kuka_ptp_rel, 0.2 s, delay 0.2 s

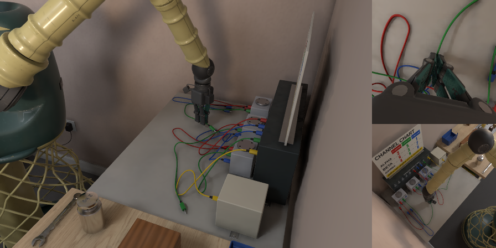R joints 133 3 14 104 -24 -32 87, 733 -117 42, 0 0 -100, 85 53 0, 3. Torso joints 637. Base. Camera 401 -1113 709, 21 81 -55, 97 -26 0

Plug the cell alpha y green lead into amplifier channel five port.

PTP_REL {A1 0.49, A2 -1.16, A3 1.05, A4 1.17, A5 -0.15, A6 0.67, A7 1.94}
GRIP(0.0)
SET_torso({t1 -1.1})
